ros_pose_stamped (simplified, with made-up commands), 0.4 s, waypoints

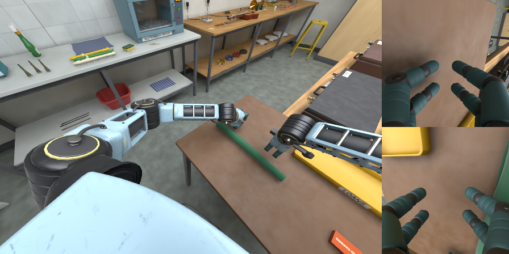R 560 -116 67, 42 -14 -89, -85 28 -45, 52, tips 19 -33 131, 19 34 132, -19 34 131, -19 -33 131. L 642 78 37, 69 -22 -69, 66 -22 72, 17, tips 19 16 131, 19 -16 131, -19 -16 131, -19 16 131. Base. Camera 116 42 555, 51 35 -79, 56 -83 0
right_pose: {position: {x: 0.5600, y: -0.1164, z: 0.0670}, orientation: {x: -0.570, y: 0.789, z: -0.187, w: 0.134}}
right_gripper: {position: 0.0515}
right_thumb: {thumb_x: 0.0186, thumb_y: -0.0335, thumb_z: 0.1310}
right_index: {index_x: 0.0186, index_y: 0.0343, index_z: 0.1316}
right_middle: {middle_x: -0.0186, middle_y: 0.0338, middle_z: 0.1312}
right_ring: {ring_x: -0.0186, ring_y: -0.0330, ring_z: 0.1311}
left_pose: {position: {x: 0.6424, y: 0.0776, z: 0.0370}, orientation: {x: 0.745, y: 0.540, z: 0.230, w: 0.317}}
left_gripper: {position: 0.0166}
left_thumb: {thumb_x: 0.0186, thumb_y: 0.0164, thumb_z: 0.1312}
left_index: {index_x: 0.0186, index_y: -0.0164, index_z: 0.1313}
left_middle: {middle_x: -0.0186, middle_y: -0.0162, middle_z: 0.1313}
left_ring: {ring_x: -0.0186, ring_y: 0.0163, ring_z: 0.1309}
base: {forward: 0.0000, left: 0.0000, turn_left: 0.000}

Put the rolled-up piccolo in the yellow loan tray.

right_pose: {position: {x: 0.5419, y: -0.0168, z: 0.0588}, orientation: {x: -0.586, y: 0.810, z: -0.001, w: 0.001}}
right_gripper: {position: 0.0525}
right_index: {index_x: 0.0186, index_y: 0.0353, index_z: 0.1314}
right_middle: {middle_x: -0.0186, middle_y: 0.0344, middle_z: 0.1313}
right_ring: {ring_x: -0.0186, ring_y: -0.0331, ring_z: 0.1310}
left_pose: {position: {x: 0.6431, y: 0.0774, z: 0.0361}, orientation: {x: 0.745, y: 0.540, z: 0.230, w: 0.318}}
left_gripper: {position: 0.0163}
left_thumb: {thumb_x: 0.0186, thumb_y: 0.0171, thumb_z: 0.1311}
left_index: {index_x: 0.0186, index_y: -0.0165, index_z: 0.1312}
left_middle: {middle_x: -0.0186, middle_y: -0.0158, middle_z: 0.1314}
left_ring: {ring_x: -0.0186, ring_y: 0.0168, ring_z: 0.1312}
